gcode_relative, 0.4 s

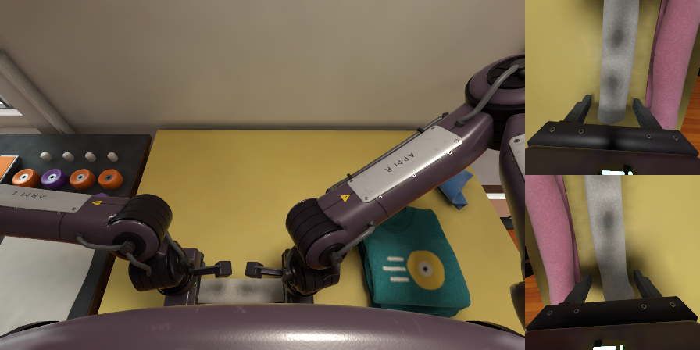R 223 -55 809, 0 10 -99, 100 0 0, 76. L 224 138 810, -1 -11 -99, -100 0 1, 76. Base. Head 0 56. Camera 125 1 1416, 56 0 -83, 0 -100 0

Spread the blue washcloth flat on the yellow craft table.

T1 G91 G1 X4.5 Y1.1 Z25.2 A-0.1 B6.0 C-0.1 S76.3
T2 G91 G1 X4.4 Y0.3 Z22.8 A0.4 B5.6 C0.0 S78.8
